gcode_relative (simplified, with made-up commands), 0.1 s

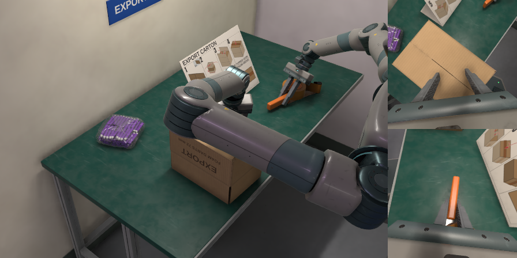R 523 -641 23, 24 52 -82, 92 -40 1, 22. L 554 -107 233, 15 -22 -96, -83 -56 0, 80. Base. Camera 99 956 1204, 37 -67 -64, -88 -48 0

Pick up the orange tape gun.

T1 G91 G1 X2.4 Y3.8 Z15.0 A0.7 B0.0 C0.0 S0.0
